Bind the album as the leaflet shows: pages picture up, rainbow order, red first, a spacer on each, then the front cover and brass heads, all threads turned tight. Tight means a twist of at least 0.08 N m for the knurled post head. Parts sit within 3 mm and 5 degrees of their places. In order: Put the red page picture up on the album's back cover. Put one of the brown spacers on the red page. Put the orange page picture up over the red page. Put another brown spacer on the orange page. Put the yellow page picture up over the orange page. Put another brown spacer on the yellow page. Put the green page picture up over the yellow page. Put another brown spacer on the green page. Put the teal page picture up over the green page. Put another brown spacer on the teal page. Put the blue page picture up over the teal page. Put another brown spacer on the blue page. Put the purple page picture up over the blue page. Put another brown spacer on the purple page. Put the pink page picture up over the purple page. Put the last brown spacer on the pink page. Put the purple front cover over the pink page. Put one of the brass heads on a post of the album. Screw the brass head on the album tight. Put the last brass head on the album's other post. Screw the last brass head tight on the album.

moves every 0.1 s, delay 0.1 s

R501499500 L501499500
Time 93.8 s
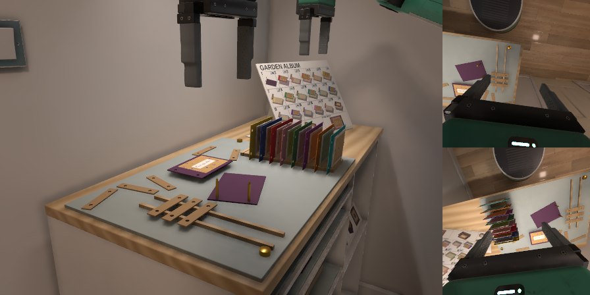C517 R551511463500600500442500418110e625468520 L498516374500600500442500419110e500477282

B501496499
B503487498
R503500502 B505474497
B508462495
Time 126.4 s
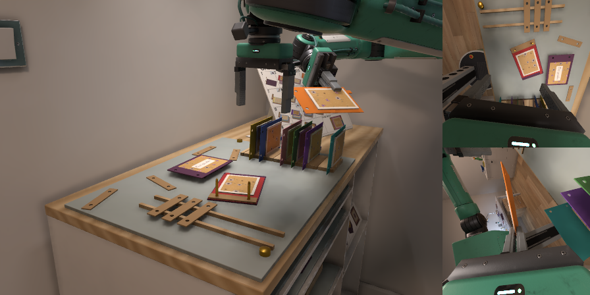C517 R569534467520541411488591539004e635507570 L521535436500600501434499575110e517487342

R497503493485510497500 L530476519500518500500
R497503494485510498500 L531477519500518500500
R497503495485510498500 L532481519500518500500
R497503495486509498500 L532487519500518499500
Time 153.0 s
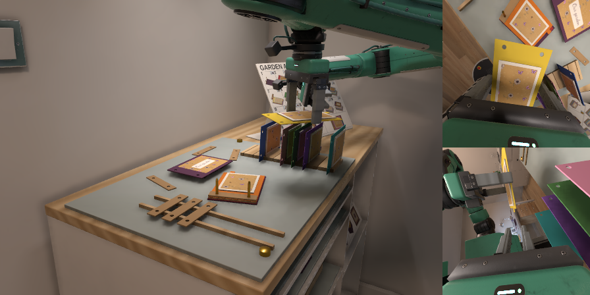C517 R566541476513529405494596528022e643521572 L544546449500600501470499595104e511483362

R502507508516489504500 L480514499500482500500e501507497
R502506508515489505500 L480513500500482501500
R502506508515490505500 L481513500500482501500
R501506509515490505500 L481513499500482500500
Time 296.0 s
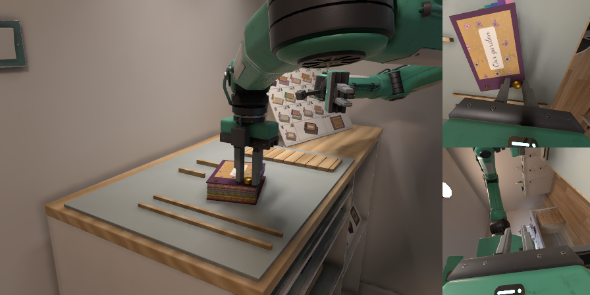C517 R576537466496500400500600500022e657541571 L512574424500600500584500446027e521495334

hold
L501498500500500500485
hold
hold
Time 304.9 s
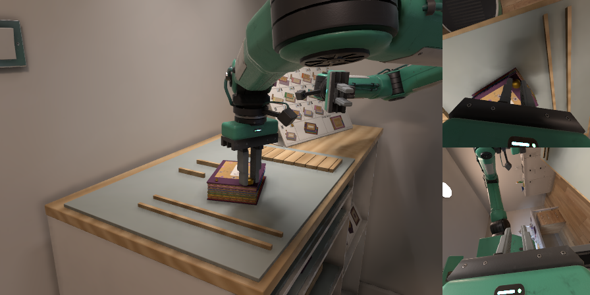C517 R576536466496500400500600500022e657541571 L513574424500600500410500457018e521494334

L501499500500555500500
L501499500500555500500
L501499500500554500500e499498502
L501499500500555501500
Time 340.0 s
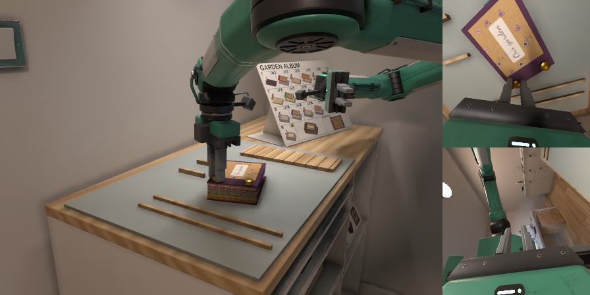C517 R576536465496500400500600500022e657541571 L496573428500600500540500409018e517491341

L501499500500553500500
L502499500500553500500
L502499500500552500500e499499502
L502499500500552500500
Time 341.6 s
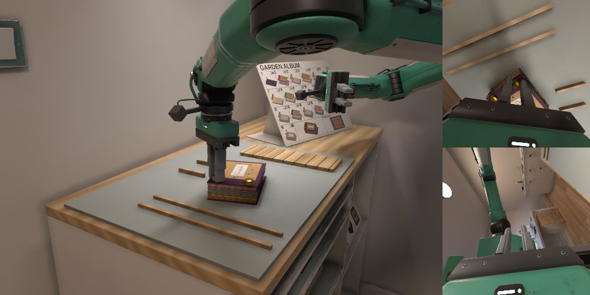C517 R576536465496500400500600500022e657541571 L496573428500600500464501593018e517492341

L501499500500553500500e499502501
L501499500500552499500
L502499500500552499500e499498502
L501499500500553500500
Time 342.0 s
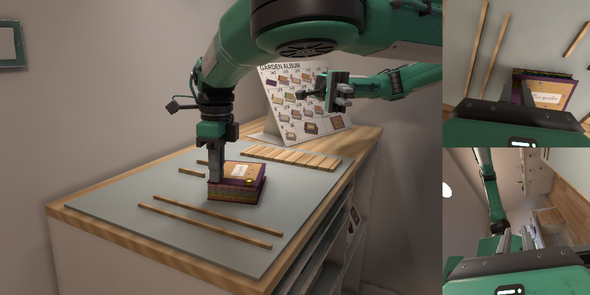C517 R576536465496500400500600500022e657541571 L496573428501600499542500591018e517492341

L501499500500553500500
L501499500500540500500
L501499500500519500500
Le499497502
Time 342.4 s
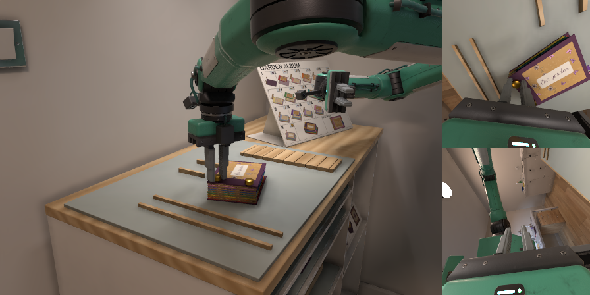C517 R576536465496500400500600500022e657541571 L496573428500600499589501546018e517493341

hold
L501499500500500500500
hold
L501499500500500500510
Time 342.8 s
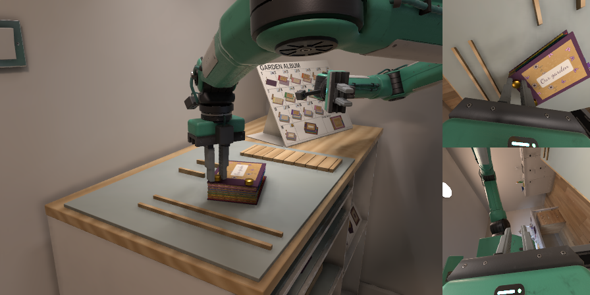C517 R576537465496500400500600500022e657541571 L496573428500600499589500545018e517492341

L501499500500500500509
hold
hold
L502498500500488500500
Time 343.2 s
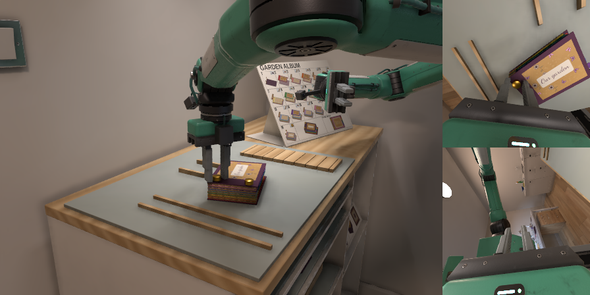C517 R576537465496500400500600500022e657541571 L496574428500600499589500545027e517492341

L502499500500467500500
L502499500500453501500e499499502
L501499500500449501500
L501498501500447501500e499498502
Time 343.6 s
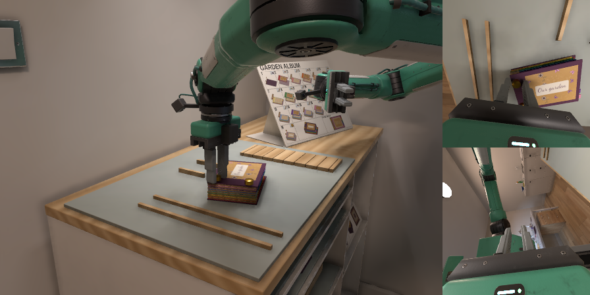C517 R576536465496500400500600500022e657541571 L496574428500600499555500584027e517492341

L501499500500447500500
L501498500500448500500e499498503
L502499500500448501500
L502499501500448501500
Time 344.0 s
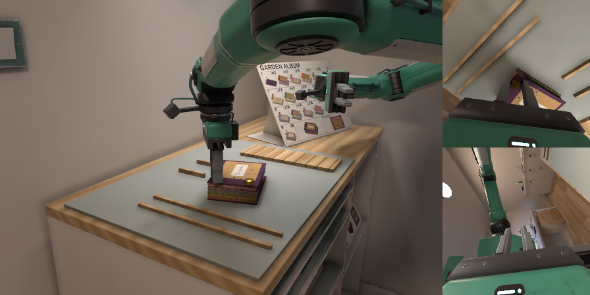C517 R576537465496500400500600500022e657541571 L496573428500600500478500597027e517492341

L501499500500448500500e499499502
L501499499500448500500
L501498500499447500500
L502499500499448500500e498498504
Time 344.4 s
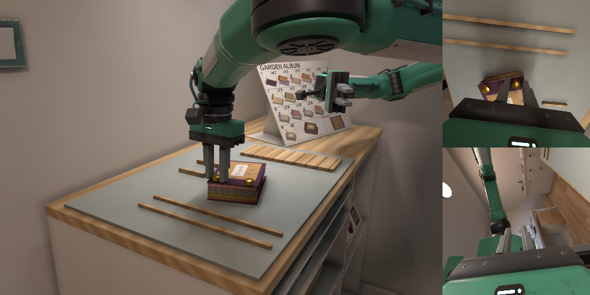C517 R576536465496500400500600500022e657541571 L496573428500600500415500552027e517492341

L502499500500448501500
L501499500500448501500
L501499500500447500500e499499502
L501499500500447500500
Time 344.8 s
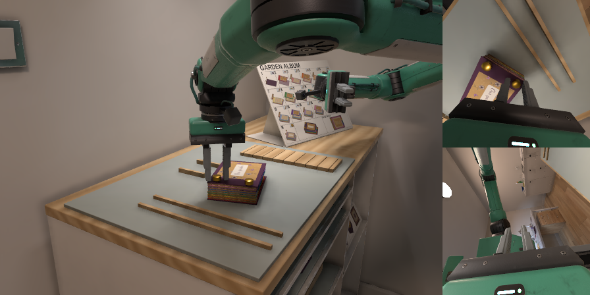C517 R576537465496500400500600500022e657541571 L496574428500600500403500476027e517492341

L501498501500448501500
L501498500500448501500e499498503
L502499500500448500500
L502499500500448500500
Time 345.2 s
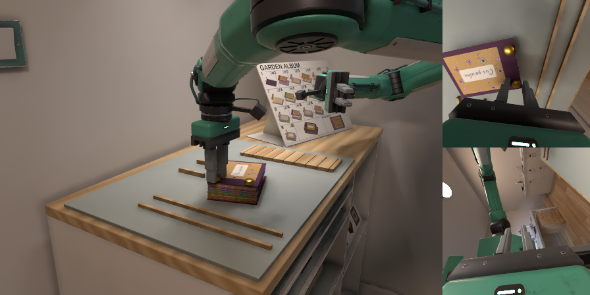C517 R576537465496500400500600500022e657541571 L496573428500600500450500413027e517491341

L501499500500448500500e499498502
L501498500500448501500
L501498500500447501500
L502499500500448500500e499498502
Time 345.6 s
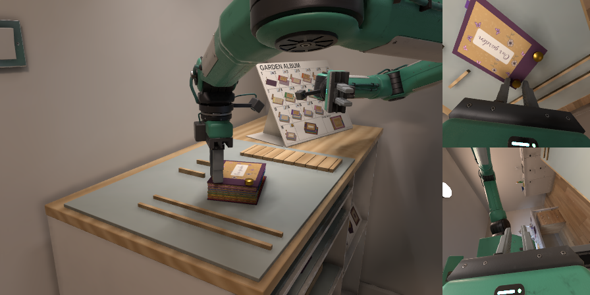C517 R576536465496500400500600500022e657541571 L496573428500600500526500404027e517491342

L501499500500448500500
L501499500500447501500
L502499500500447501500e499498503
L502498500500460500500
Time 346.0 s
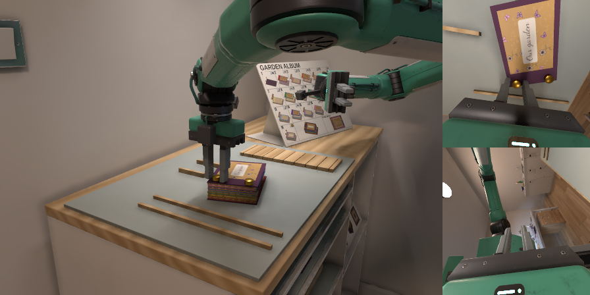C517 R576537465496500400500600500022e657541571 L496574428500600500588500452027e517491342

L502498500500481500500
L501499500
hold
hold
L502499501500500500485
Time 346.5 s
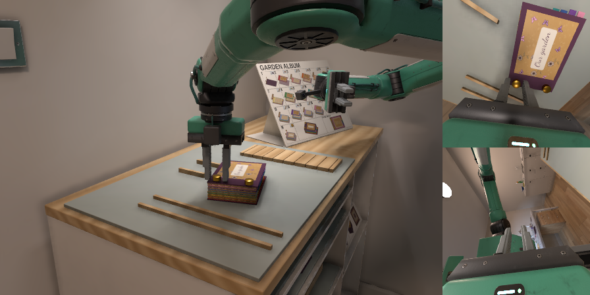C517 R576536465496500400500600500022e657541571 L496573428500600500597500477027e517491342

hold
hold
hold
L501499500500512500492
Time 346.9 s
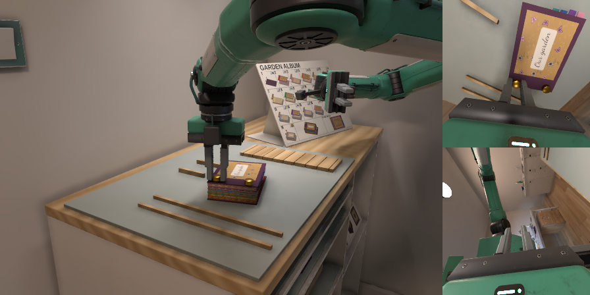C517 R576536465496500400500600500022e657541571 L496573428500600500597500477018e517491342

L501499501500533500500
L501499501500548500500e498501504
L502499501500552500500
L502499501500552500500e499499502
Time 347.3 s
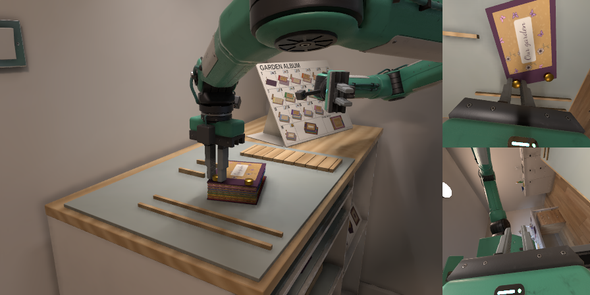C517 R576536465496500400500600500022e657541571 L496573428500600500572500431018e517491342

L502499500500552499500
L502499500500553499500
L501499500500552499500e499498502
L501499500500552500500
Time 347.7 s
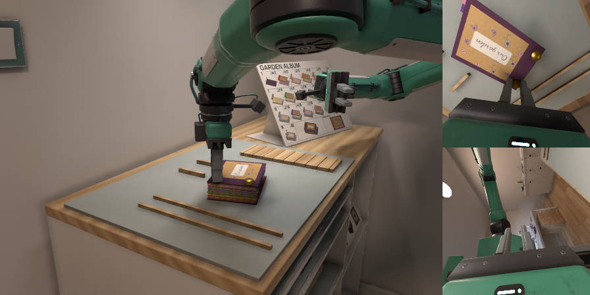C517 R576537465496500400500600500022e657541571 L496573428500600500501500400018e517492342

L501499500500552500500
L502499500500552500500e499500502
L502499500500553500500
L502499500500552500500
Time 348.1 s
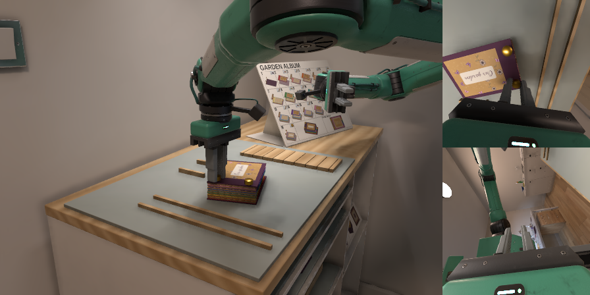C517 R576536465496500400500600500022e657541571 L496574429500600500430500429018e517491342

L502499500500552499500e499499502
L502499500500552499500
L502499500500553500500
L502499500500552500500e499500502
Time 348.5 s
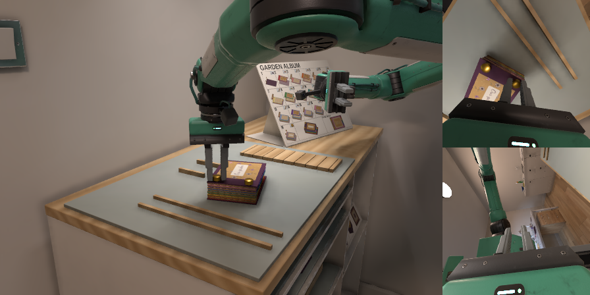C517 R576537465496500400500600500022e657541571 L496574429500600500400500501018e517491342

L502499500500552500500
L502499500500553500500
L502499500500552499500e498501504
L501499500500552499500
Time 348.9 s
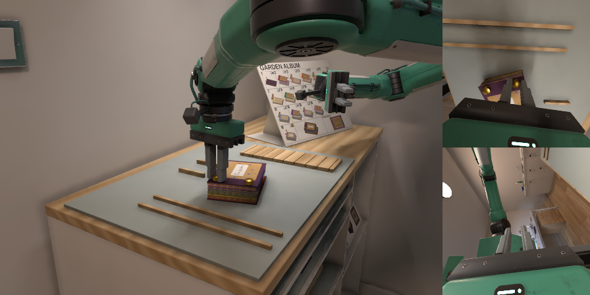C517 R576536465496500400500600500022e657541571 L496574429500600500431500572018e517492341

L501499500500553500500e498499505
L501499500500552500500
L501499500500552500500
L501499500500552500500e499498502
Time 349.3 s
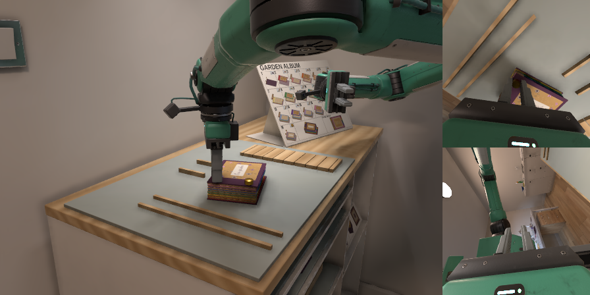C517 R576537465496500400500600500022e657541571 L496574429501600500503500600018e517492342

L502499500500553500500
L502499500500552500500
L502499500500553499500e499502501
L501499500500540499500
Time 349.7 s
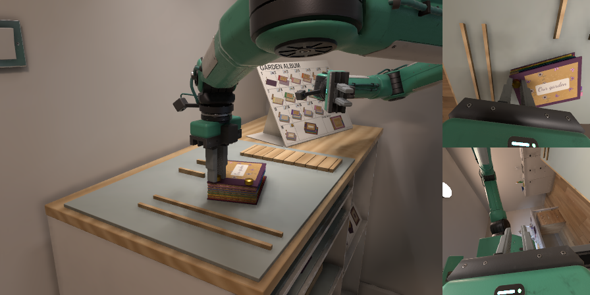C517 R576537465496500400500600500022e657541571 L496574429500600500574500567018e517492342

L501499500500519500500
hold
hold
L501499500500500500510
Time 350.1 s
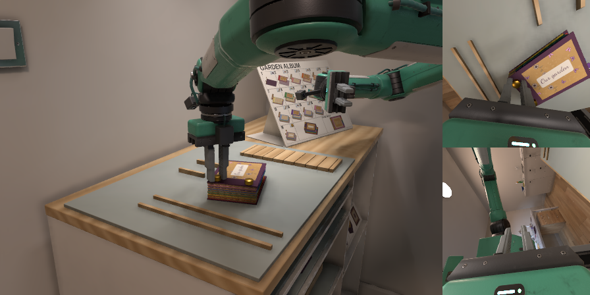C517 R576536465496500400500600500022e657541571 L496574429500600499589500545018e517493342

L501499500500500500509
hold
hold
L502498500500496500500
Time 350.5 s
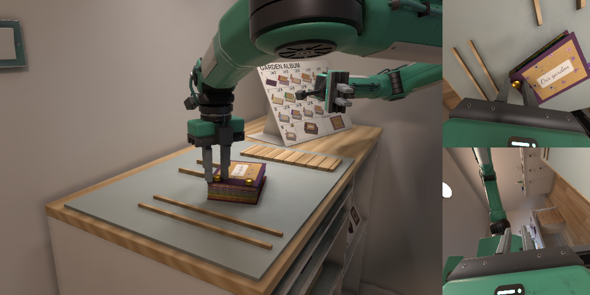C517 R576537465496500400500600500022e657541571 L496574428500600499589500545027e517493342

L502498500500478500500e499497503
L502499500500458501500
L501499501500450501500
L501499500500448501500e499499502
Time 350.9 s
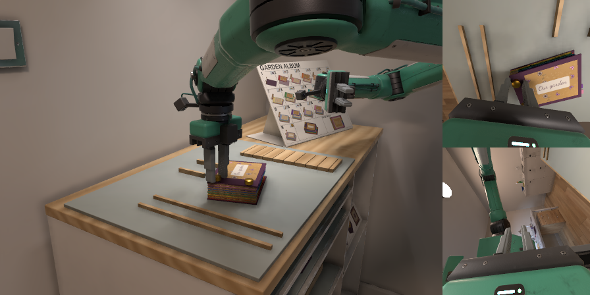C517 R576536465496500400500600500022e657541571 L496574429500600500562500578027e517492342

L501499500500447501500
L501498500500448500500
L502499500500448500500e499499502
L501499500500447501500
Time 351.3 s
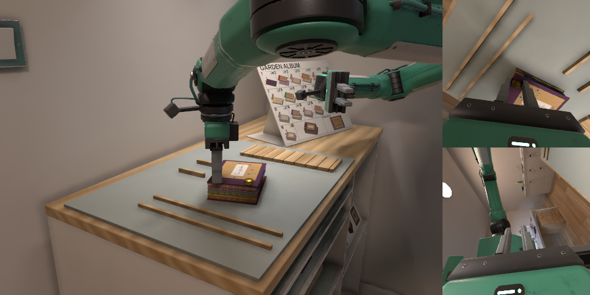C517 R576536465496500400500600500022e657541571 L496574428501600500487500599027e517493341

L501499501500448501500e498498505
L502499500500448500500
L501498500500448500500
L501499499499447500500e499497502
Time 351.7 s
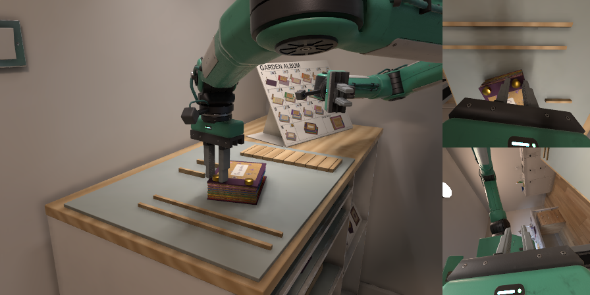C517 R576537466496500400500600500022e657541571 L496574429500600500420500561027e517492341

L501499500499447500500
L502498501500448501500
L502499500500448501500e499500502
L501499499500448500500
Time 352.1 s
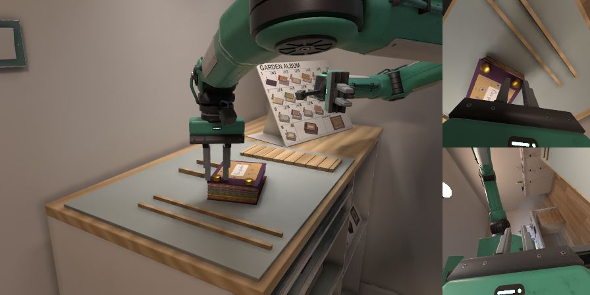C517 R576537466496500400500600500022e657541571 L496574429500600500401500485027e517492342

L501499500500448500500e499499502
L501499500500448501500
L502498501500448501500e499498503
L502498500500448500500
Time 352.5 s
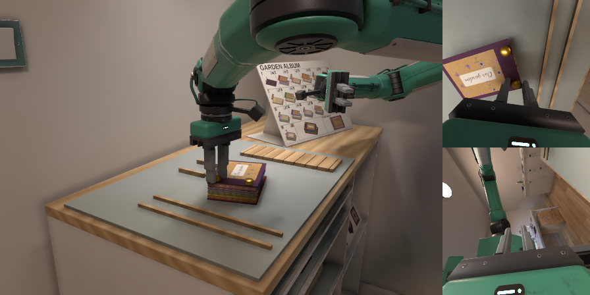C517 R576537465496500400500600500022e657541571 L496574428500600500441500419027e517492342

L501499500500447500500
L501499500500447500500e499498502
L501499500500447501500
L501498500500448501500
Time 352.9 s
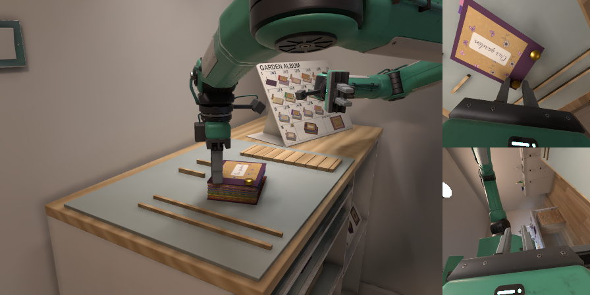C517 R576536465496500400500600500022e657541571 L496574428500600500518500402027e517491342

L502499500500448500500e499499502
L501499500500448500500
L501499501500448501500
L502499500500451501500e499498503
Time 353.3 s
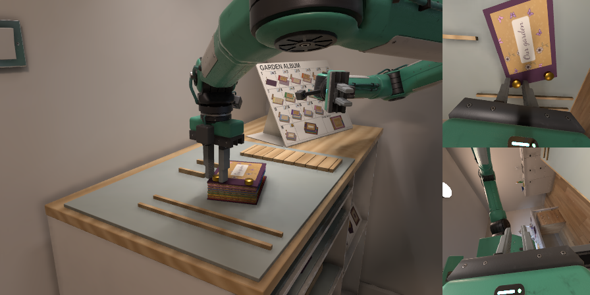C517 R576536465496500400500600500022e657541571 L496574428500600500583499444027e517491342

L502498500500470500500
L502498500500489500500
hold
L501499500
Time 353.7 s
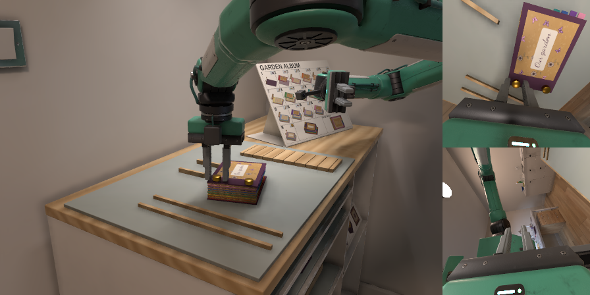C517 R576536465496500400500600500022e657541571 L496574428500600500598500478027e517491342

L501499500500501500485
hold
hold
hold
L501499500500504500492
